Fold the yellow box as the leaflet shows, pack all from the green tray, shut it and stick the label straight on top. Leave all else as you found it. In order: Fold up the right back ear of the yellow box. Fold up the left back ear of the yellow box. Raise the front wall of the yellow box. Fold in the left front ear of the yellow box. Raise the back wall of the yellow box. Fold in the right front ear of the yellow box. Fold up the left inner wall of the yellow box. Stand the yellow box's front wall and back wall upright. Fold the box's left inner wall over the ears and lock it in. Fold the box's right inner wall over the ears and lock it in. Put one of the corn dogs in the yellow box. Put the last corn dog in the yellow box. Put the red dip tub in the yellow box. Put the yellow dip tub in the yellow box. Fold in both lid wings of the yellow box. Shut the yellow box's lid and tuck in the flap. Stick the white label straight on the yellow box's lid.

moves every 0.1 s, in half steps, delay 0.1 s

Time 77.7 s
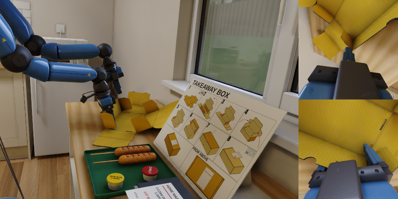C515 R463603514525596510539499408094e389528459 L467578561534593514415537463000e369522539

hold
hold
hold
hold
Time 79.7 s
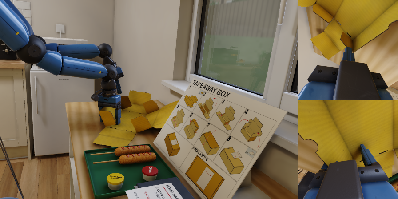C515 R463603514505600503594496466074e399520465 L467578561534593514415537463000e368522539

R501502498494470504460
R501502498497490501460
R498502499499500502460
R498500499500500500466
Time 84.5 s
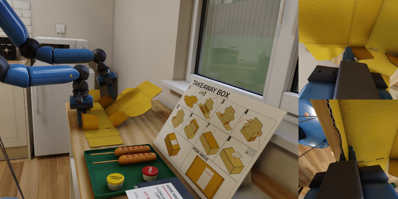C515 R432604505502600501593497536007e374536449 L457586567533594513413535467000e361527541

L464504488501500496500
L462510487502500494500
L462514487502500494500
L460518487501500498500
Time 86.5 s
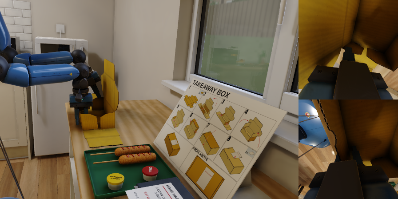C515 R432602504502600501593498536034e374536449 L440586561542589517417546469000e338537535

R504502501502500501540
R503502499499500502534
hold
R504502501500500500500
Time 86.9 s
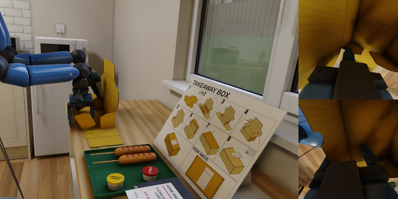C515 R432602504502600501593498536089e374536449 L440586561542589517417546469000e338537535

R504496501501500498500
R501456496503500493500
R501416492506500485500
R505404481507500481500
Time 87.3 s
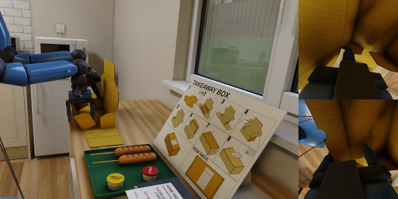C515 R432595504506600503593493536089e372537448 L440586561542589517417546469000e338537535

R511412466506500483488
R526446437504500491500
R538486414501500498480
R542516409
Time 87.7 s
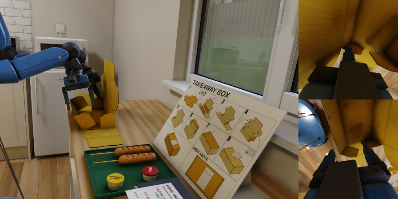C515 R435580493516598507592483535088e366539441 L440586561542589517417546469000e338537535

R538538418500500500484
R522570453
R511590489
R501572509
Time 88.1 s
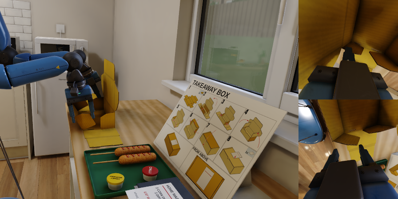C515 R441590480516598507592483535065e364540435 L440586561542589518417546469000e338537535

R497536520498500499488
R493514529
R491504539500500500482
R495500547
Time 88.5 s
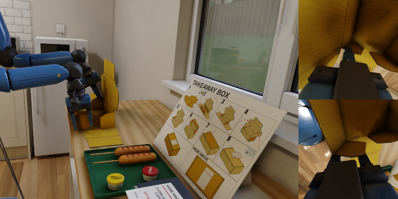C515 R439598485516598506592483535047e364540436 L440586561542589517417546469000e338537535

R499496551500500500480
R497496557
R493496551502502501494
R492494538 L495528496
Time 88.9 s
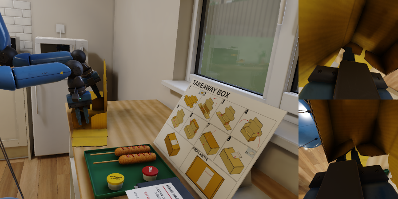C515 R438597494516598507592482536017e366539440 L441586560542589517417546469000e338537535

R488494525
R488496515500500500500
R493498508
R498500506
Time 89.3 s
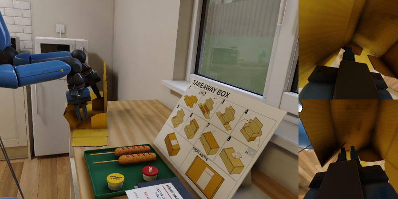C515 R435595499516598507592482536017e367539442 L441586560542589517417546469000e338537535

hold
hold
R502502501500500500496
hold
hold
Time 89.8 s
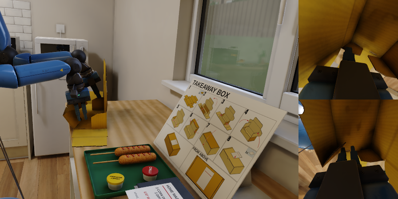C515 R435595499517598507592482535017e367539441 L441586560542589517417546469000e338537535

hold
hold
hold
R502502501499500502540
R502502501499500502540
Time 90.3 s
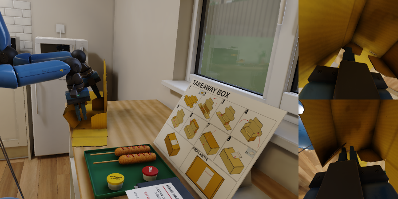C515 R435595499517598507592482535013e367539441 L441586560542589517417546469000e338537535

R503502503500500500540
R503502503500500500540
R502502501500500500540
R502502501500500500534
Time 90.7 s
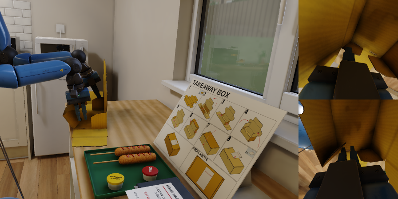C515 R435595499516598507592482535022e367539442 L441586560542589517417546469000e338537535

hold
hold
R502500501499500502538
R508490495
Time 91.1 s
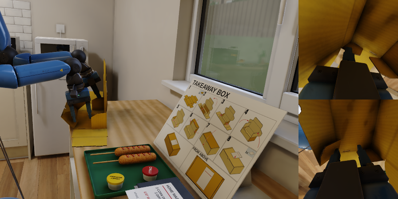C515 R435595499517598507592482535056e367539441 L441586560542589517417546469000e338537535

R513478488
R517476485
R515478484
R512476492
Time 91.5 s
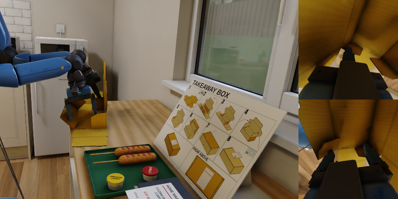C515 R437591497516598507592483535094e367539441 L441586560542589517417546469000e338537535

R507476498
R506484500
R504496501
hold
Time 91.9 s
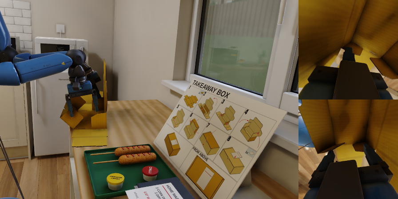C515 R438586495516599507592483535094e368539441 L441586560542589517417546469000e338537535

hold
hold
hold
R505502504
hold
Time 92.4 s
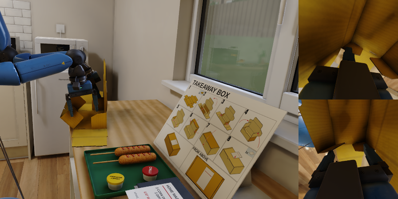C515 R438586496516599507592483535094e368539441 L441586560542589517417546469000e338537535

hold
R504502501
hold
hold
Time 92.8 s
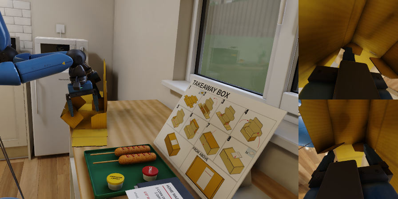C515 R438586496516599507592483535094e368538442 L441586560542589517417546469000e338537535

R502486473500502500500
R496466445500504500500
R474454458500510500500
R453452488498516499500
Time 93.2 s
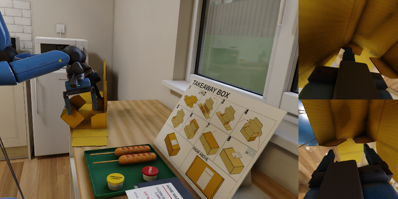C515 R437581488516598507593482533094e366539439 L441586560542589517417546469000e338537535

R440474517498518499500
R438500534500516500500
R462508526500510500500
R487506510499504502500
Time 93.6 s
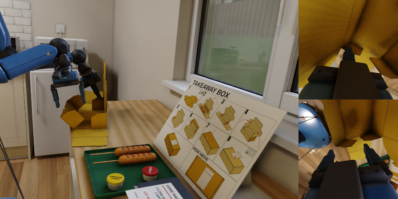C515 R424577492518598504596482522094e360540435 L441586560543589517417546469000e338537535

hold
hold
hold
hold
R494522515
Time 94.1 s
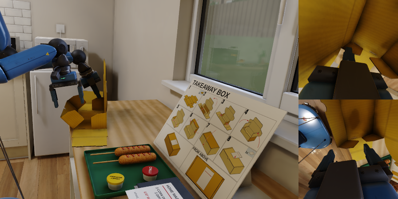C515 R423577492517598504596482521094e359540435 L441586560542589517417546469000e338537535

R485544527
R490560520
R503562510
R519540507
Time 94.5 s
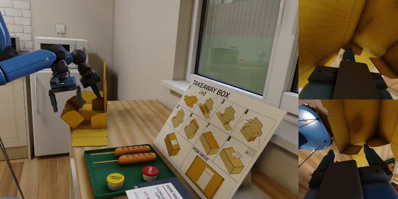C515 R421585496517598504596482521094e359540435 L441586560542589517417546469000e338537535

R531510508
R538490506
R538484502
R542486491
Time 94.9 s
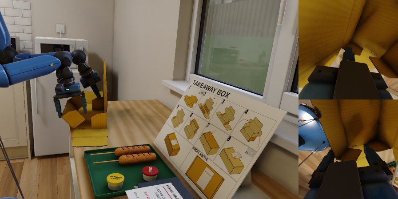C515 R426589497517598504596482521094e361540438 L441586560542589517417546469000e338537535

R547490479
R546496488
R539504500
R525514503499500504500
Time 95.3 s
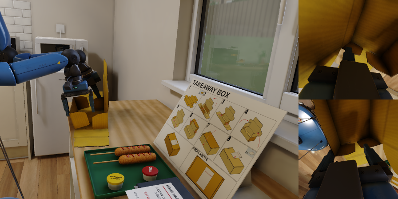C515 R435586494517598504596483521094e366539440 L441586560542589517417546469000e338537535

R507522503497500507500
R502526501497500507500
R500526500499500508500
R506528500498496510500 L496526499498496506500
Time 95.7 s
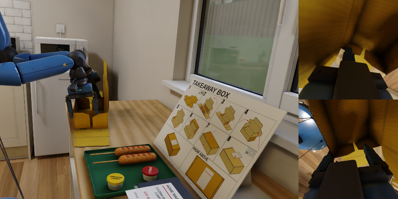C515 R438589494514599503597486521094e369538442 L441586560543589517417546469000e338537535

R515526499496492509500 L496528499498492506500
R525526501497488507500 L496528499496490505500
R532526501499486508500 L498528499496488505500
R533526502498486510500 L498528499498486506500
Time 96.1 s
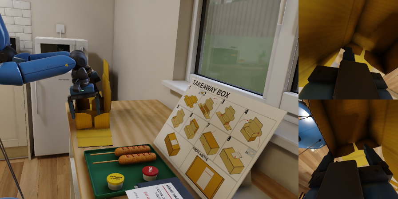C515 R441589494514599503596485526094e371538443 L440586559542589519419546464000e338537534

R530526501498488512500 L498528499498488506500
R523526502498490512500 L500528500497490507500
R516526502496492509500 L500528500497494507500
hold
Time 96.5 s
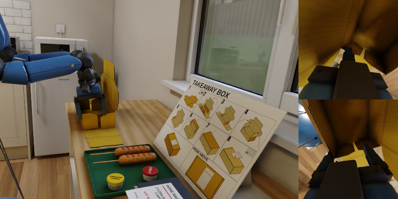C515 R447589494514599505593485534094e375536445 L440586559540589523422546457000e339537534

hold
hold
L500510500
L498492499
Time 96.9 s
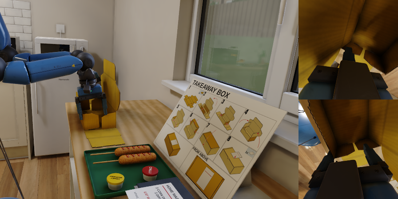C515 R448589494515599505592485536093e376536445 L440586559539589523422546456000e339537534

L491474496
R498524499498500512500 L484462498496494500500
L476470512480470497500
L471482530464446494500
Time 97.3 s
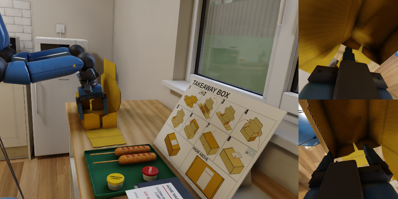C515 R448589495514599505592485536094e376536445 L436579559538590521424543451000e337538534

L470488540455436493500
L470488540455432493500
L471488540455432493500
L471488540455434493500
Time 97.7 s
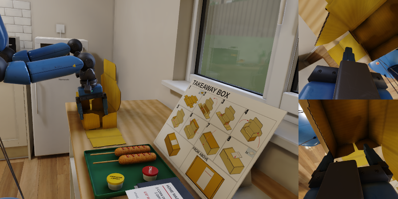C515 R448589495514599505592485536094e376536445 L429575567536593509461523411000e335538536

L471488540455434495500
L473490543453434495500
L473496552450436496500
L475506563448442497500
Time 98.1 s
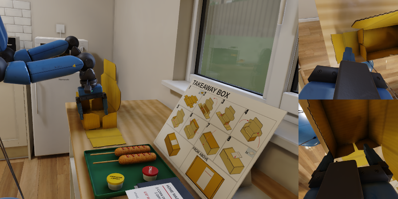C515 R448589495514599505592485536094e376536445 L421572576540592494511489401000e332538540

L485526578447462499500
L494548583448484497500
L507570560456496496500
L517588522469500497500
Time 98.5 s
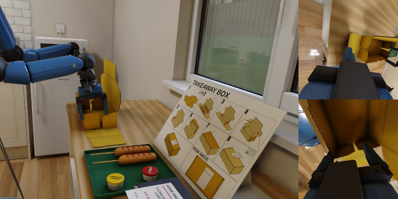C515 R448589495514599505592485536094e376536445 L418579592546583469532451419000e336535551

L525596473484502498500
L527590446494502500500
L518558458
L510522485500500500500
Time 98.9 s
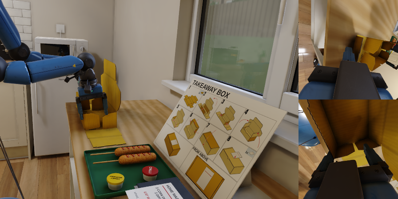C515 R448589495514599505592485535094e376536445 L422598587546578458531441425000e341532557

L505506498
hold
hold
hold
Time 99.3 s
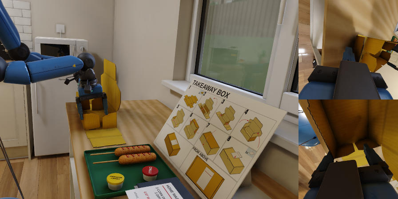C515 R448589495514599505592485536094e376536445 L422599586547578458531441425000e341533556

hold
L506504500
hold
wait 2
L510508487
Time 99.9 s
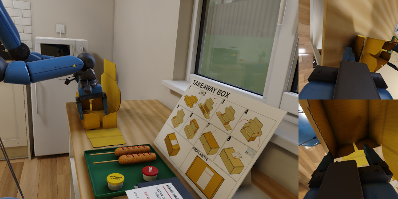C515 R448589495514599505592485536094e376536445 L423599586547578458531441425000e341533556

L515510473504498501500
L514496475514498508500
L511478483527500513500
L510468485539500515500
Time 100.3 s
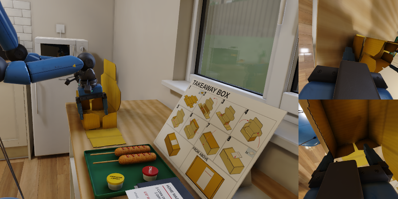C515 R448589495514599505592485535094e376536445 L424598581544582465533448421000e340534552

L511464483545498515500
L514460480545498515500
L516460474542498514500
L522462466538498508500
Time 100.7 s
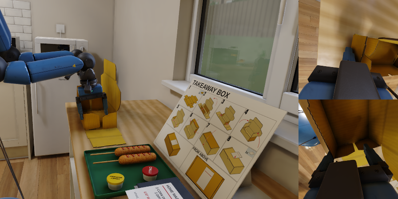C515 R448589495514599505592485535094e376536445 L426589577535594495538481410000e336537543

L523466462532500506500
L516482476518500503500
L509496493
hold
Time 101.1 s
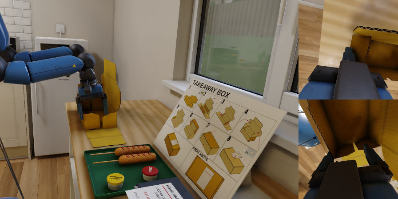C515 R448589495514599505592485535094e376536445 L428583571531594514539501408000e336538537

hold
hold
L510494487501502498540
L515484473503502493540
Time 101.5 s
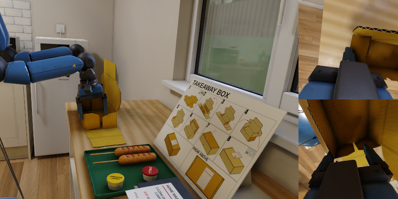C515 R448589495514599505592485535094e376536445 L429583571532594514539500408000e336538537

L514482475504502491540
L512486481504500489540
L513492484505500487540
L515498484504500489540
